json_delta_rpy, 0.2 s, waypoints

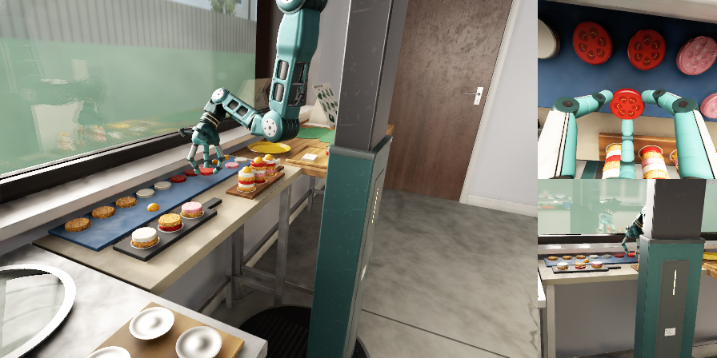R 401 -15 50, 0 0 -100, -35 -94 0, 49, tips 0 -33 152, 28 16 152, -28 16 152. Base. Camera -292 851 426, 43 -83 -35, -88 -47 4

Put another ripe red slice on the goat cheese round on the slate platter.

{"arm": {"position": {"x": -1.3, "y": 50.7, "z": 7.9}, "rotation": {"roll": 0.0, "pitch": 0.0, "yaw": 1.5}, "grip": 0.23, "thumb": {"thumb_x": 0.0, "thumb_y": 4.3, "thumb_z": -1.4}, "index": {"index_x": -6.1, "index_y": -3.9, "index_z": -1.7}, "middle": {"middle_x": 6.3, "middle_y": -3.0, "middle_z": -1.8}}}
